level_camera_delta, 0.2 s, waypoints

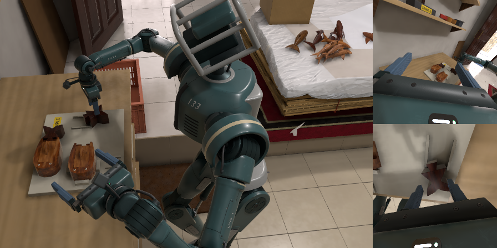R -384 1002 1207, 1 100 0, -49 1 87, 62. L -237 640 549, -75 8 66, 65 -8 75, 110. Base. Camera 1102, 0 67 74, 100 0 0

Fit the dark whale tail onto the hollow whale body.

R499507502500499501500 L500500500 B500500500
